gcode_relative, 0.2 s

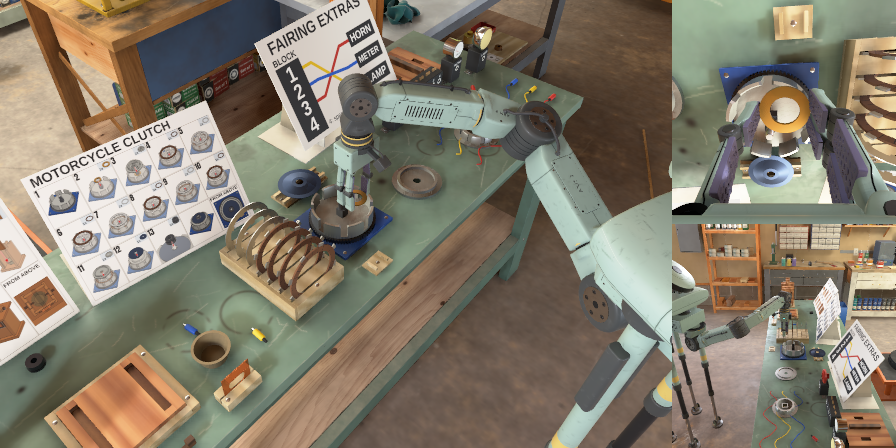R 677 331 973, 0 0 -100, -35 94 0, 47. Base. Camera -161 734 1837, 64 -27 -72, -40 -92 -1

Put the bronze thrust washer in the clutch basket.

G91 G1 X0.0 Y0.0 Z0.0 A0.0 B0.0 C0.0 S41.4
M100 (base) 17.1 31.9 -2.5
